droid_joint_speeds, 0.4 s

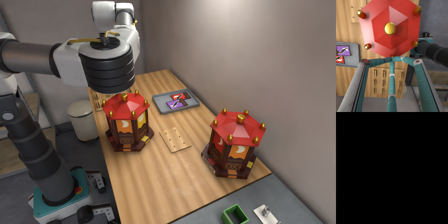R joints 88 43 -85 114 -90 94 101, 412 -96 226, 0 0 -100, -87 50 0, 0, tips 0 -4 200, 6 4 200, -5 4 200. Torso joints 434. Camera 254 -837 674, 38 68 -63, 88 -48 1

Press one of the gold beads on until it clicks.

[-0.08, 0.00, -0.04, -0.02, -0.09, -0.07, -0.03, 1.00, 0.000, 0.009, -0.004, -0.009, -0.004, -0.004, 0.011, -0.006, -0.006, -0.001]
